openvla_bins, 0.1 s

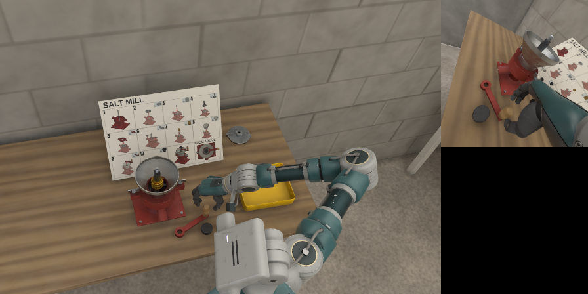R -44 193 1486, -13 62 77, -94 -32 10, 42, tips 15 18 124, 23 76 125, 6 75 125, -10 40 66, -22 39 59. Base. Camera 2153, 10 -59 -80

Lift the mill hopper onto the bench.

128 127 128 128 128 128 113 128 128 128 128 128 128 128 128 128 128 128 128 128 128 128 128 128 128
